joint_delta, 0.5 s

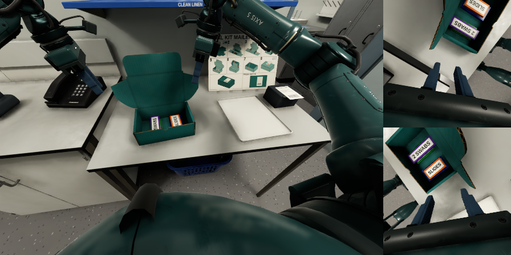R joints 97 36 -71 82 -84 102 -15, 528 -168 218, 9 19 -98, 90 -44 0, 57. L joints 95 30 -68 72 -86 105 -33, 551 157 212, 4 -20 -98, -98 -21 0, 30. Torso joints 307. Base. Head -17 46. Camera 106 -23 415, 66 -20 -72, -29 -96 0

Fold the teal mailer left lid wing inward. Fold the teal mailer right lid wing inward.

R522413492260488542129500 L544361482249482514260500 E501499
